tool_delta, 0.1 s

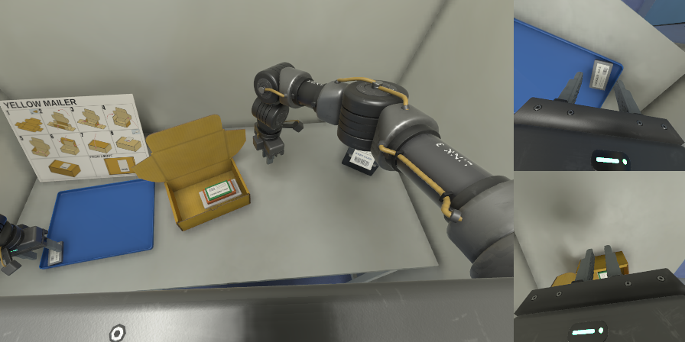R 35 673 467, 0 100 0, 40 0 -91, 20. L -630 764 188, 0 100 0, -94 0 -34, 58. Base. Camera 828, 0 85 52, 100 0 0

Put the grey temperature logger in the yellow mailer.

R500500500 L508501527500500500499 B500500500
